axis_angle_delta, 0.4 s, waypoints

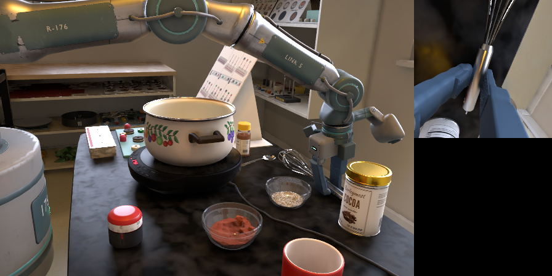R 819 -66 17, 17 9 -98, 98 6 17, 19. Base. Camera 284 -710 397, 29 90 -32, 95 -30 2

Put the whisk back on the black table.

position: -0.9 0.3 6.5; rotation: 0.08 -0.35 0.93 0.7; gripper: 0.0
base: 0.0 0.0 0.0
